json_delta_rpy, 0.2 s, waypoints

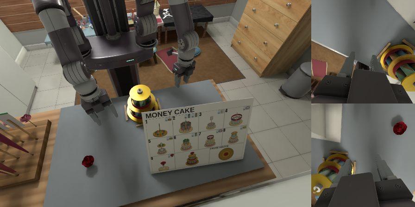R 502 -73 192, 19 13 -97, 25 -96 -8, 64. L 372 301 175, 0 -1 -100, 34 -94 1, 44. Base. Camera 868 65 725, -58 11 -81, 23 97 -3

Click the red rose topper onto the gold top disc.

{"right": {"position": {"x": 43.8, "y": -54.9, "z": -38.3}, "rotation": {"roll": 0.1, "pitch": -6.1, "yaw": 7.5}}, "left": {"position": {"x": 0.2, "y": 0.2, "z": -0.3}, "rotation": {"roll": -0.3, "pitch": 0.1, "yaw": -0.5}}, "base": {"forward": -0.1, "left": 0.0, "turn_left": 0.0}}
